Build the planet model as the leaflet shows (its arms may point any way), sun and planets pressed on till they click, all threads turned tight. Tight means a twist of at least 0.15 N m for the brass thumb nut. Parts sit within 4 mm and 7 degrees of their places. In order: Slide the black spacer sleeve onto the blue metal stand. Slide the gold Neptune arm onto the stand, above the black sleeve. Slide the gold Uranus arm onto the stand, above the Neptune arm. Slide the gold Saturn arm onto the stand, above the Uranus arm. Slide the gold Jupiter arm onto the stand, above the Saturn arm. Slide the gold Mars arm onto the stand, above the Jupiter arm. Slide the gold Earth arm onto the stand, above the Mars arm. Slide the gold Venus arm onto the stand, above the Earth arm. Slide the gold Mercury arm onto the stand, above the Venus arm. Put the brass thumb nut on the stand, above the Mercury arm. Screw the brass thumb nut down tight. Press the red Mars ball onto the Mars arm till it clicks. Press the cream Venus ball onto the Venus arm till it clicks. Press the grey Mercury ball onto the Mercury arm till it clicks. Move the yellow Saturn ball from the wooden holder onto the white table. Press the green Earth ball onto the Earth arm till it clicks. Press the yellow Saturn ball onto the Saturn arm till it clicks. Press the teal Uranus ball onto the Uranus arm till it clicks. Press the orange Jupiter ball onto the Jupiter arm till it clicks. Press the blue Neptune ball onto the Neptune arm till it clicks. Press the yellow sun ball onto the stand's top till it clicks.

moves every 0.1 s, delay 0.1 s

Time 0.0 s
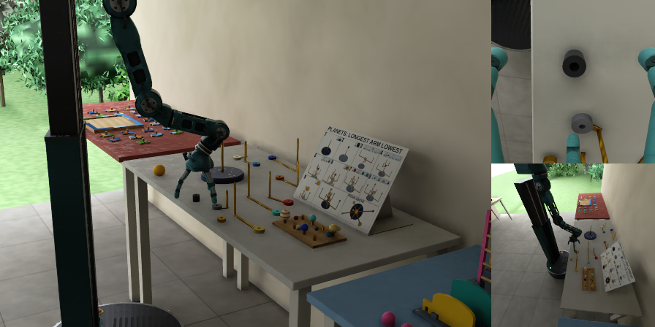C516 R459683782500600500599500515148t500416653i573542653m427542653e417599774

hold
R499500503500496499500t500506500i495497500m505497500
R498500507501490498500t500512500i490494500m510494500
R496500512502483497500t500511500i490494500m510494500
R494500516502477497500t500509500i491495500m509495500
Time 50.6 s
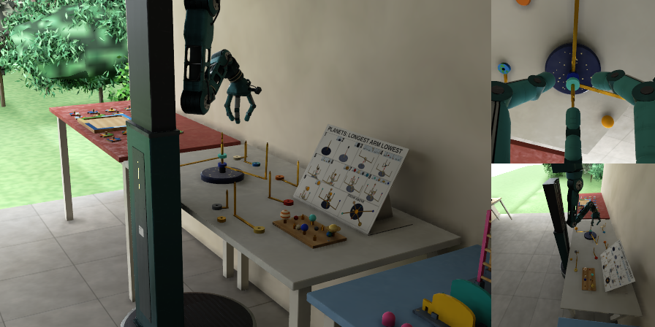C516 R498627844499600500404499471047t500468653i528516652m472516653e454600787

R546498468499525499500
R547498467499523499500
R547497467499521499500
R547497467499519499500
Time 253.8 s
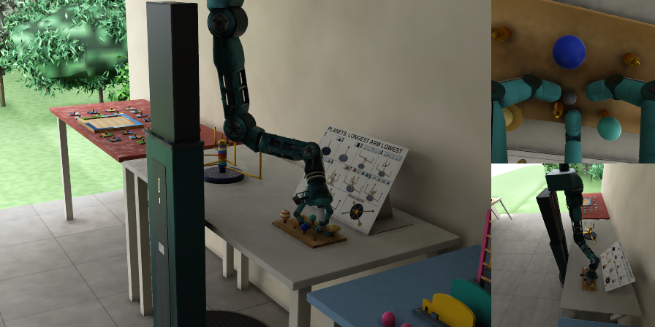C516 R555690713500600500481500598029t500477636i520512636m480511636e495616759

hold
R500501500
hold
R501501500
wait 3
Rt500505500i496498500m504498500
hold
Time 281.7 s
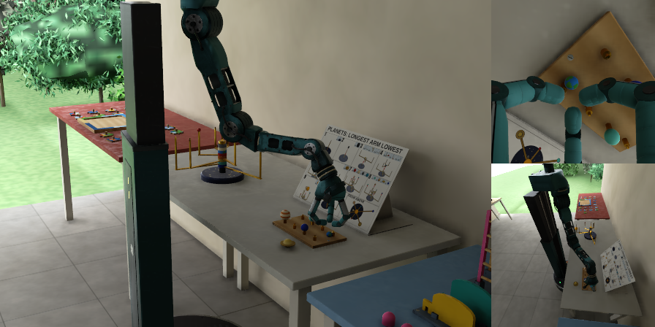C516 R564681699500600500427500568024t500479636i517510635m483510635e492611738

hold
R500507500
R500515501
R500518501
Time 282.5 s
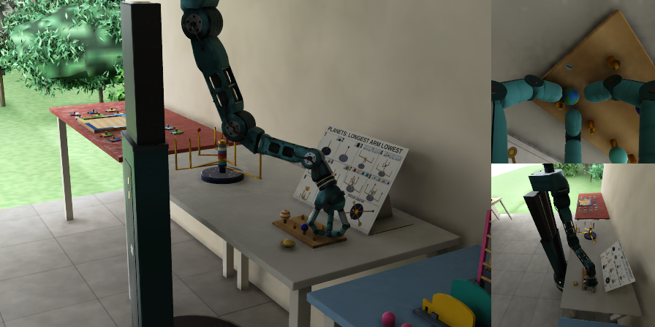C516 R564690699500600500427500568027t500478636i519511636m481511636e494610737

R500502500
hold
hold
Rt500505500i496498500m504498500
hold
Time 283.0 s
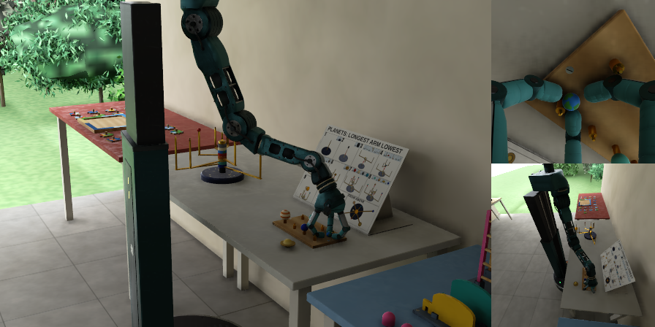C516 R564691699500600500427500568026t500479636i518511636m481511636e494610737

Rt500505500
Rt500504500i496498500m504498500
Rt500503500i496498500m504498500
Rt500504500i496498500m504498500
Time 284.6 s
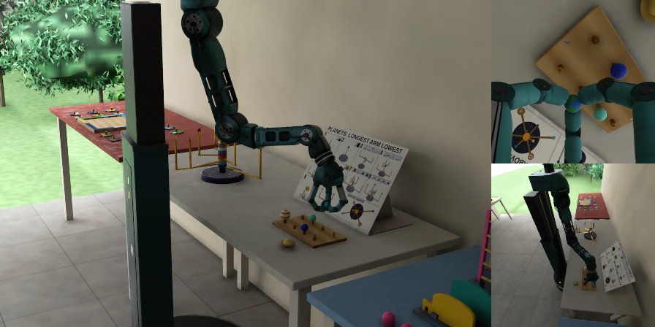C516 R561665704500600499423501564013t500486636i513507636m487508636e486613742

R479472539501493501500
R476483545500493501500
R474489547500493501500
R473492548501493501500
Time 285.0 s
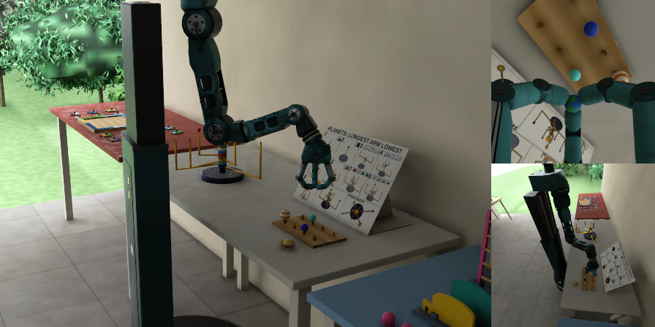C516 R551656723500600499417501556013t500486636i513507636m487508636e475616748

R473493548501492501500
R474493548501491500500
R474493548501491500500
R473493549501491501500
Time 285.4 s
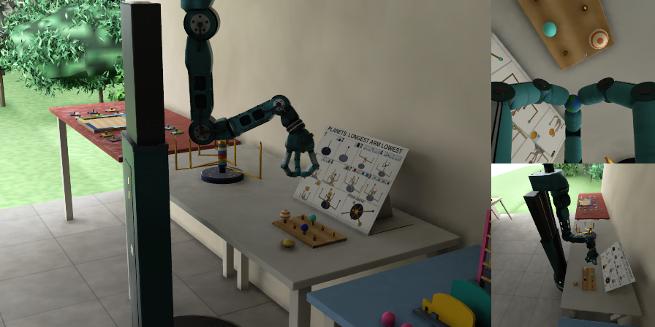C516 R540652743501600500411501545013t500486636i513507636m487508636e462617751

R473493549501491501500
R474493548501491501500
R474493548500491501500
R474493548500491500500
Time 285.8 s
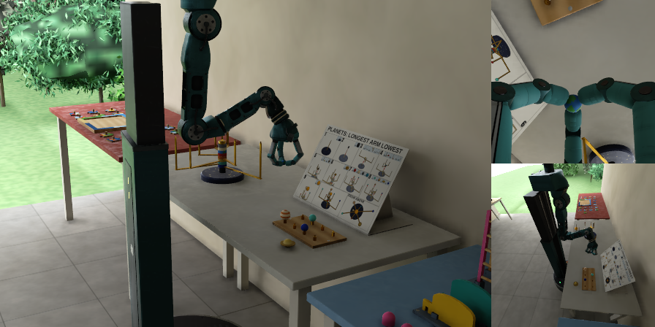C516 R529649764500600499406500533013t500486636i513507636m487508636e456616747

R474493549501490500500
R474493549501490501500
R474493549501491501500
R473493549501491501500
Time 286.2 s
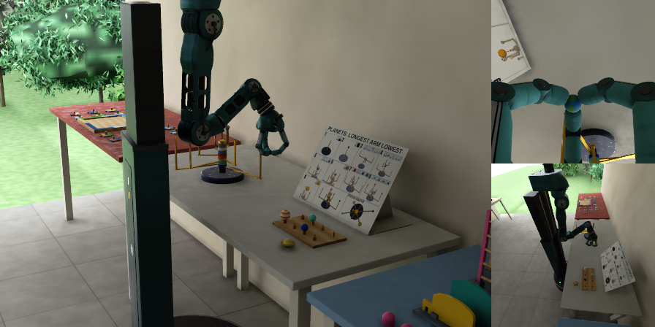C516 R518646784501600499402501519013t500486636i513507636m487508636e460616745

R474493549501490501500
R474493549501490501500
R473493549500491501500
R473492550500491501500
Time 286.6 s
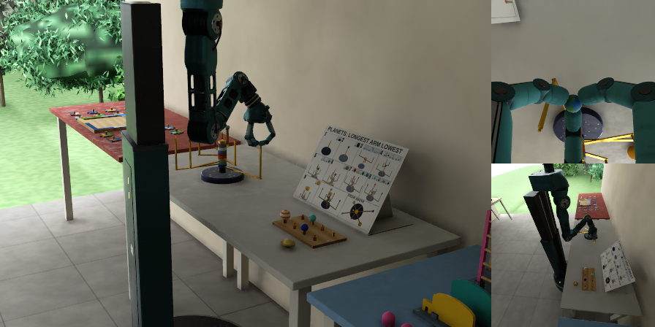C516 R507643805500600499400500505013t500486636i513507636m487508636e466617753

R474492549501491501500
R474492549501491501500
R474492549500491500500
R473492548500491500500
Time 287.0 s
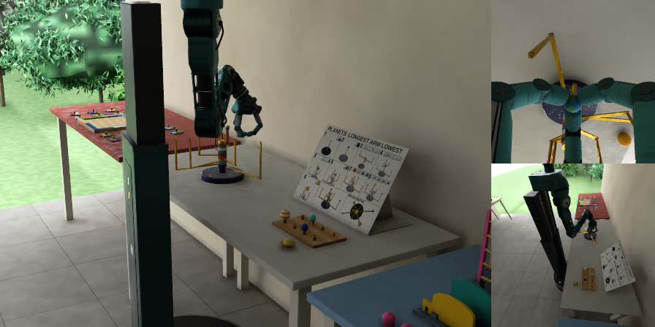C516 R496639826500600499400500492013t500486636i513507636m487508636e468615769

R473492548501492501500
R474492548501492501500
R474492547501493501500
R473492547501493500500
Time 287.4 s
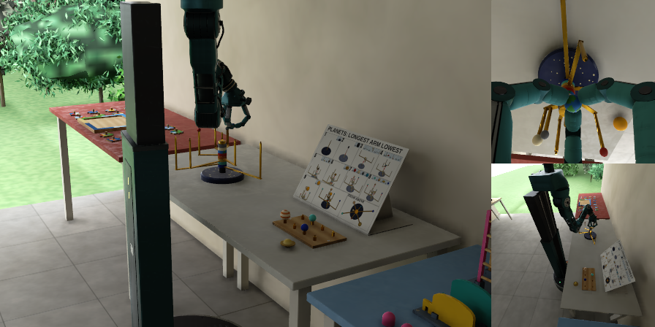C516 R485636847500600499402500480013t500486636i513507636m487508636e466609786

R473492547501493500500
R474493547501494501500
R475496546500495501500
R477500541500496500500
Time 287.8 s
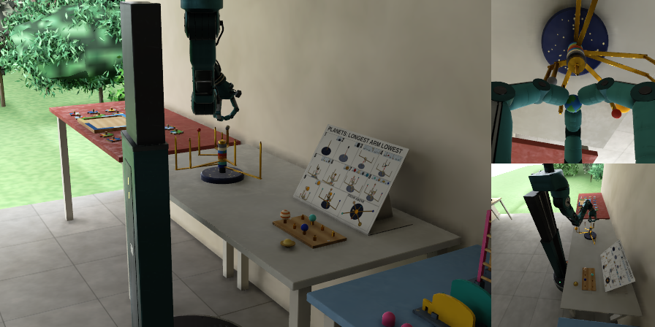C516 R474633867500600499404499472013t500486636i513507636m487508636e461600802

R482505531501497500500
R489511520502498500500
R495511510501498500500
hold
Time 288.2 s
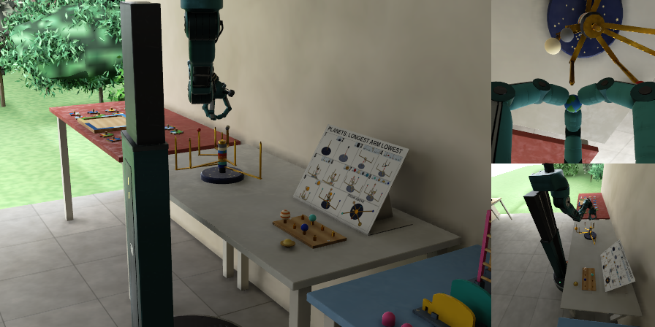C516 R469637877500600499405500468013t500486636i513507636m487508636e459594808

R500501500501500501500
hold
hold
R501508499
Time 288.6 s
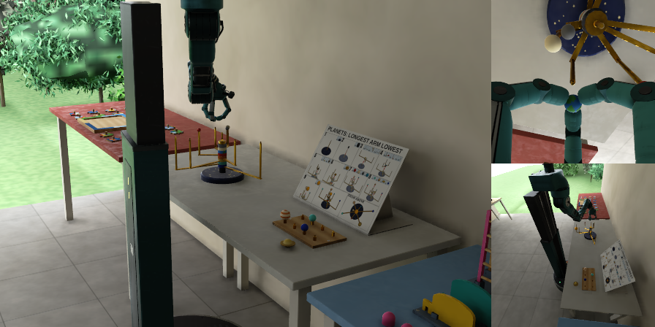C516 R469637877499600500405499468013t500486636i513507636m487508636e459594808

R502515499500500499500
R502516499
R501512499
R500509500
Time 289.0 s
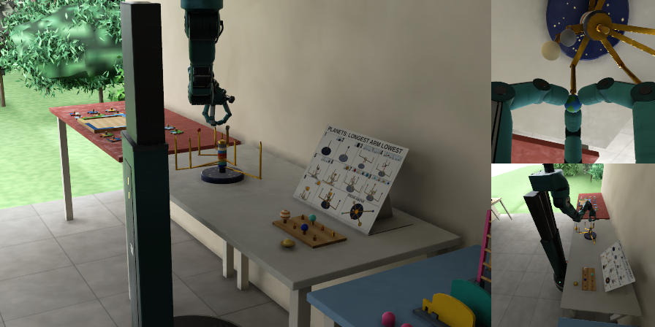C516 R469643877500600500405500468013t500486636i513507636m487508636e459596807

R500508500
hold
hold
hold
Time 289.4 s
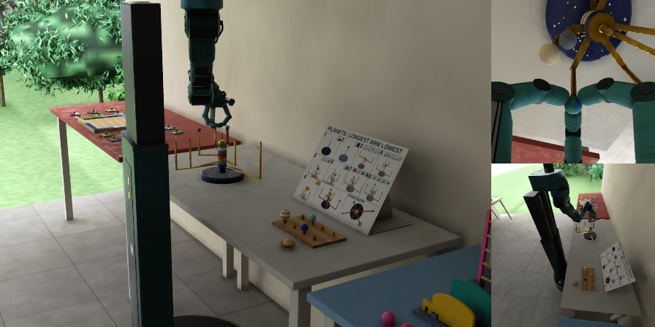C516 R469645877500600500405500468012t500486635i513507636m487507635e459596806

R500499500
R500495499
R500490500
R500487500
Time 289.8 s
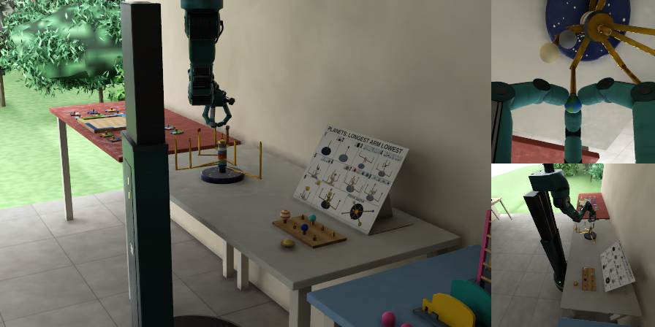C516 R469643877500600500405500468013t500486636i513507636m487508636e459596807

R500488500
R500491500
hold
hold
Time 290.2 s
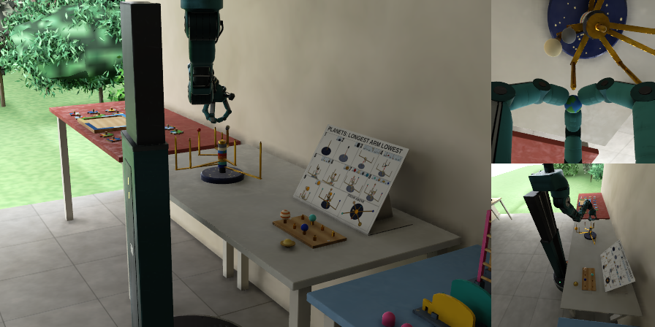C516 R469639877500600500405500468013t500486636i513507636m487508636e459595807

hold
R500495499
R500489499
R500484499
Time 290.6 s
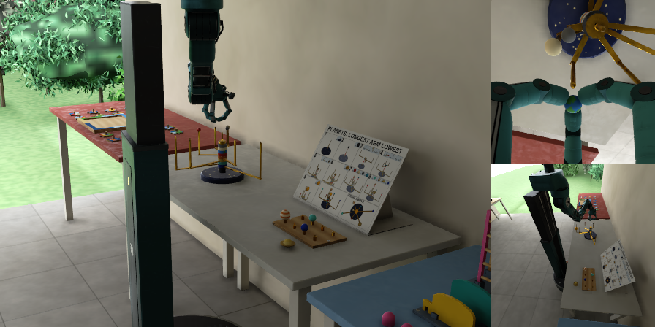C516 R469637877500600500405500468013t500486636i513507636m487508636e459595808

R500483499t500502499i496497497m504497497
R500484500
R500488500
hold
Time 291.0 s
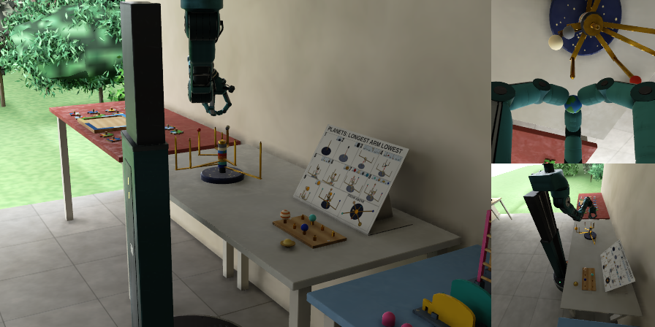C516 R469630877500600500405500468013t500486636i513507636m487508636e459594809

R500498500
hold
hold
B499500501
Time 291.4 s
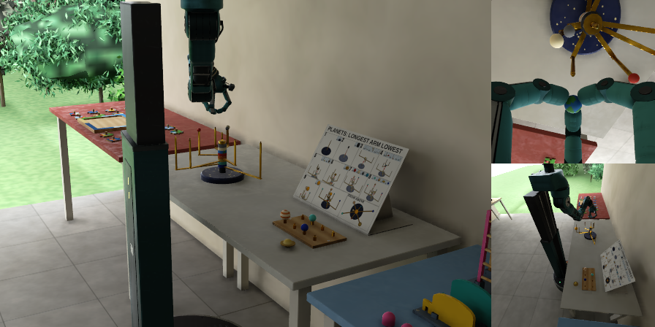C516 R469630877500600500405500468013t500486636i513507636m487508636e459593809

Ri497497498m503497498 B493500508
B481500521
B467499539
R494499498 B455497558
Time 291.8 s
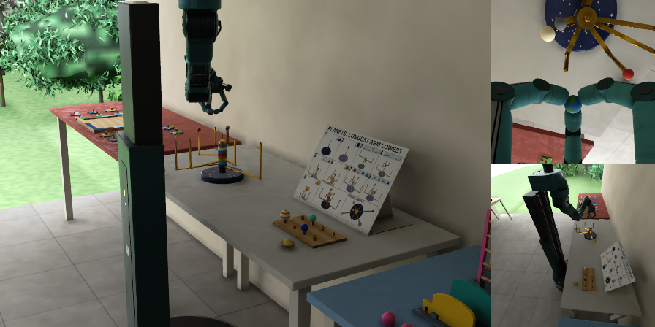C516 R463630876499600500406499466013t500486636i513507636m487508636e455593808

B446496568
R494499498 B440495573
B437494575
B438494574
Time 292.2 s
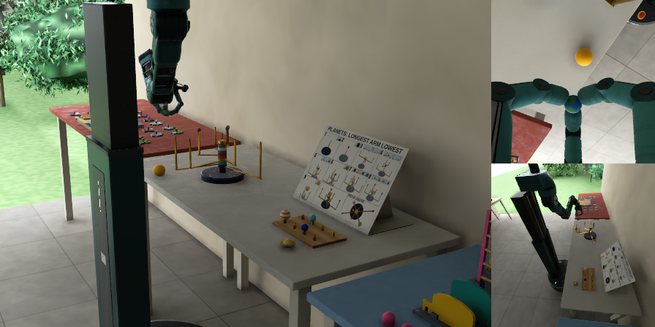C516 R408630865500600500415500447013t500486636i513507636m487508636e414593796

B441494567
B448495557
B457496546
R503500501 B470497531
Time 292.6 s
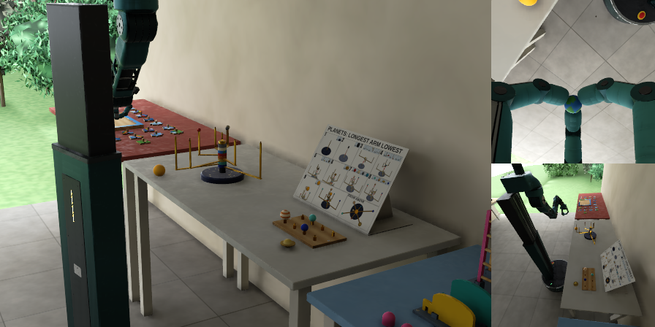C516 R366630847501600500426501433013t500486636i513507636m487508636e385593781

Ri497497498m503497498 B483497515
R506501504i497497498m503497498 B497498505
Ri497497498m503497498 B512498510
Ri497497498m503497498 B526498525
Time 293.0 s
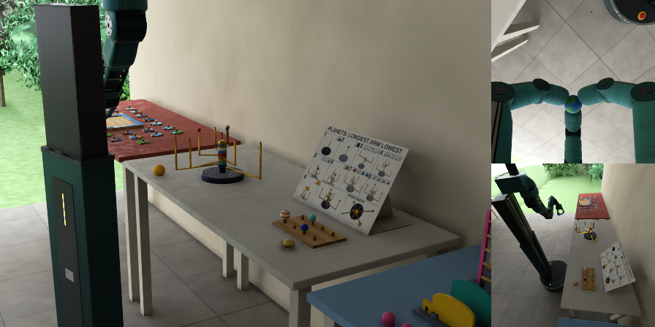C516 R361630844501600500428501430013t500486636i513507636m487508636e381593779

R501501502i497497498m503497498 B538499542
Ri497497498m503497498 B547500556
Ri497497498m503497498 B556502565
R500500501i497497498m503497498 B562503571
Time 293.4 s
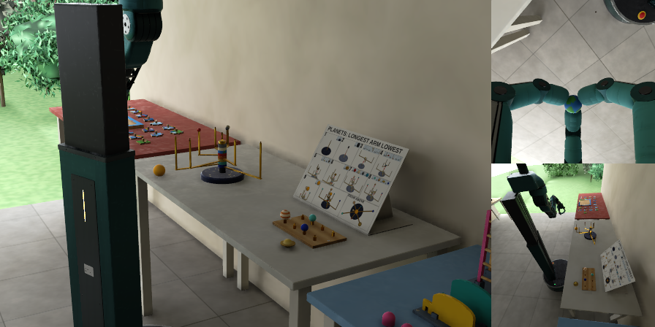C516 R357630853500600500438500422013t500486636i513507636m487508636e386593791

Ri497497498m503497498 B564504573
Ri497497498m503497498 B563504572
Ri497497498m503497498 B561504568
Ri497497498m503497498 B556504561
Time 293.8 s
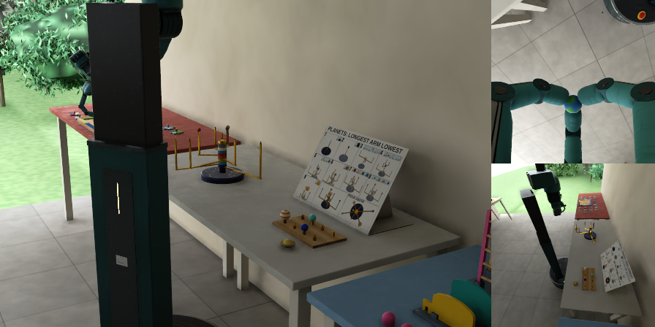C516 R349630863500600500454500411013t500486636i513507636m487508636e388593807

Ri497497498m503497498 B547503552
Ri497497498m503497498 B536502540
Ri497497498m503497498 B523502527
R500499497i497497498m503497498 B510501513
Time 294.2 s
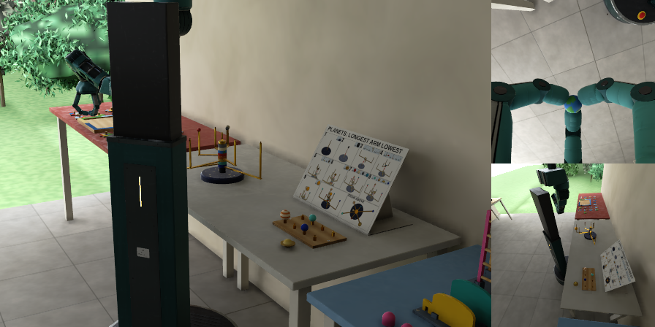C516 R342630869500600500465500406013t500486636i513507636m487508636e388593817

R500499497i497497498m503497498
Ri497497498m503497498
Ri497497498m503497498
Ri497497498m503497498
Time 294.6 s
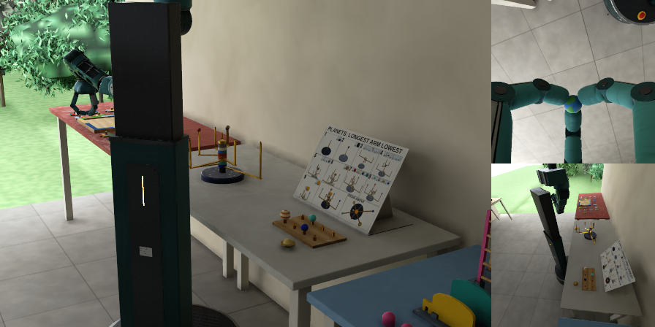C516 R342630867500600500466500406013t500486636i513507636m487508636e388593818

Ri497497498m503497498
Ri497497498m503497498
Ri497497498m503497498
Ri497497498m503497498
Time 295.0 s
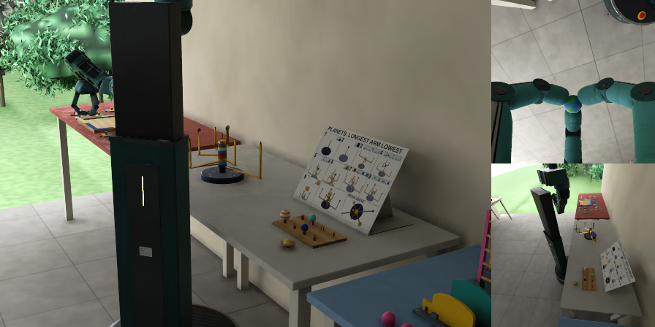C516 R342630868500600500466500406013t500486636i513507636m487508636e388593818

Ri497497498m503497498
R501499501i497497498m503497498
R505496502i497497498m503497498
R512493504i497497498m503497498
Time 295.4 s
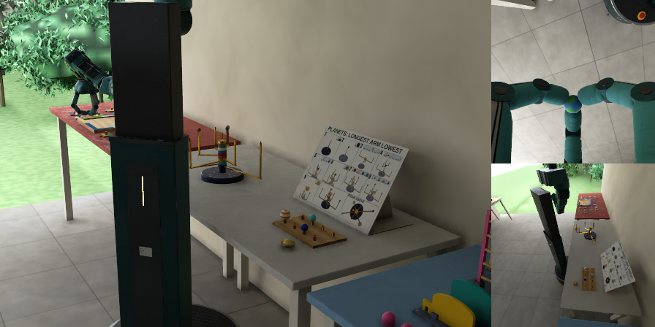C516 R343629868500600500466500406013t500486636i513507636m487508636e389594818

R522498506i497497498m503497498
R532507509i497497498m503497498
R540517511i497497498m503497498
R543523513i497497498m503497498
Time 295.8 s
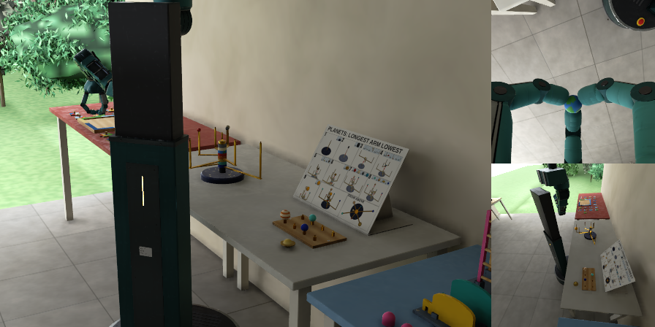C516 R355632872500600500466500406013t500486636i513507636m487508636e397599818

R544526513500501500500t500503498i497497498m503497498
R543526513i497497498m503497498
R543526512i497497498m503497498
R543526512i497497498m503497498
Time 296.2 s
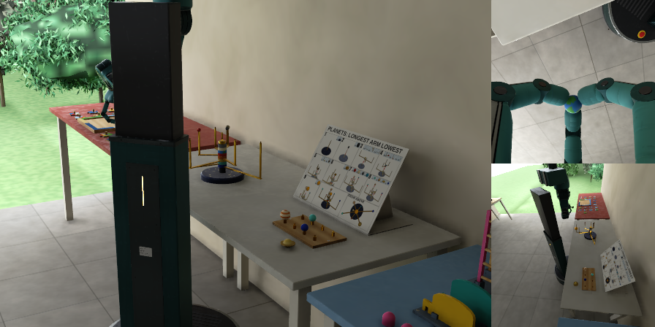C516 R374643877500600500465500406013t500486636i513507636m487508636e411607815

R543526513i497497498m503497498
R543526513500501500500i497497498m503497498
R544526513i497497498m503497498
R543525513i497497498m503497498
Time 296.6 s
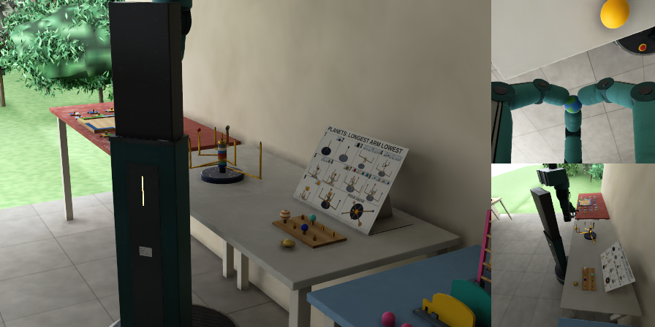C516 R393654882500600499464499407013t500486636i513507636m487508636e421611812

R543525512i497497498m503497498
R544526512i497497498m503497498
R543526512501501499500i497497498m503497498
R543526512i497497498m503497498
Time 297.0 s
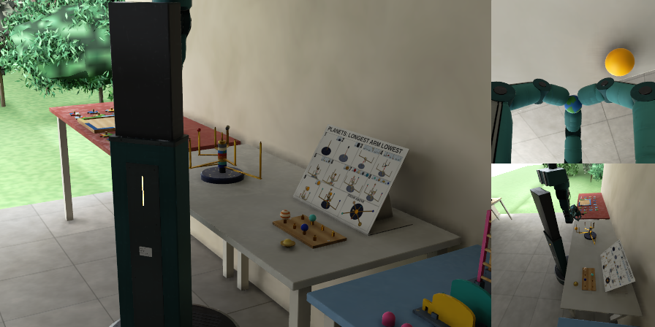C516 R412665887500600499464499407013t500486636i513507636m487508636e429613810

R543526513i497497498m503497498
R542527513i497496498m503497498
R536528510i497496498m503497498
R528527508i497496498m503497498
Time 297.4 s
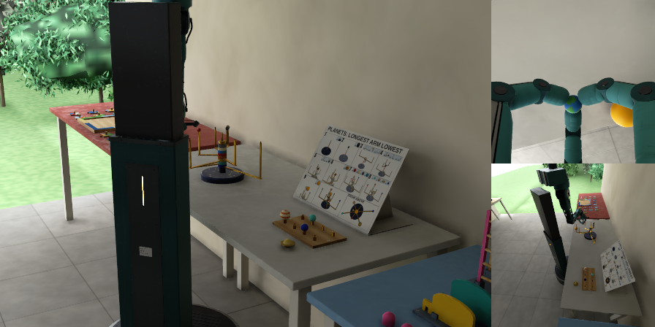C516 R429677892500600499464499407013t500486636i513507636m487508636e434613811

R518523506501501500500i497496498m503497498
R510518503t500502499i497496498m503497498
R504511501i497496498m503497498
Ri497496498m503497498
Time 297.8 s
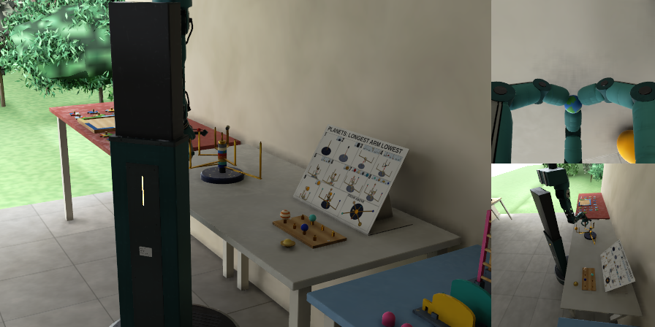C516 R435685894500600500463500407013t500486636i513507636m487508636e435612814

Ri497496498m503497498
Ri497496497m503497498
Ri497496497m503497498
R500506499i497496497m503497498
R500513499i497497498m503497498
